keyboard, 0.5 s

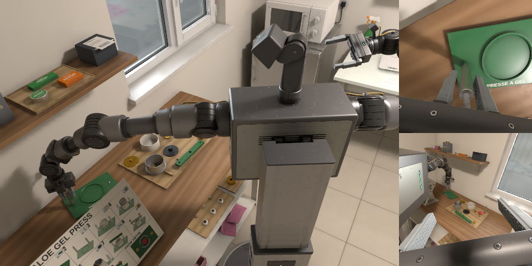R 472 599 1089, -99 15 -2, -8 -38 92, 110. L -656 1075 833, 0 100 0, 94 0 33, 30. Base. Camera 1156, -5 66 75, 100 7 0

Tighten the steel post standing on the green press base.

L> q65
